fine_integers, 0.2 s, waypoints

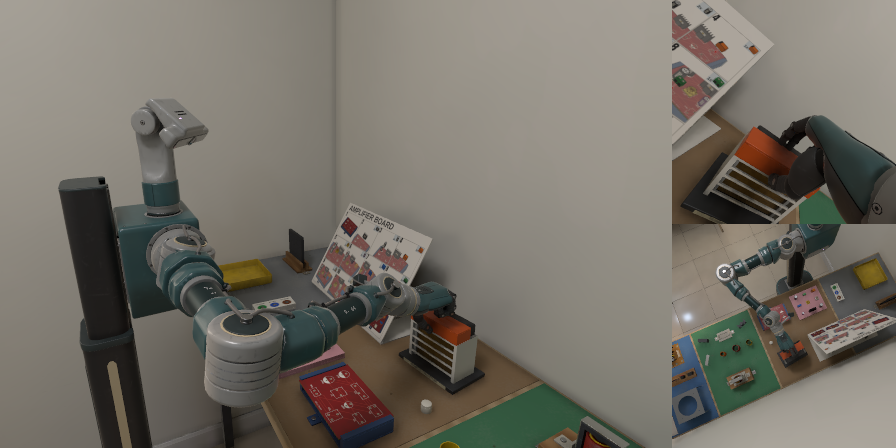R 554 -366 931, 49 4 -87, 87 8 49, 44, tips 15 17 124, 24 76 125, 6 76 125, -10 41 57, -22 41 52. Base. Camera -53 -973 1415, 47 83 -30, 87 -49 0
55388,-36621,93147,18531,20235,5334,4413,1531,1725,12447,2380,7640,12529,569,7637,12520,-1007,4082,5699,-2151,4089,5172,0,0,0

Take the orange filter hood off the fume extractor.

55351,-36669,93752,18511,20201,5362,2893,1829,5081,11409,2247,5858,12216,528,5889,12002,-1007,4282,5599,-2151,4189,5072,0,-1,-2
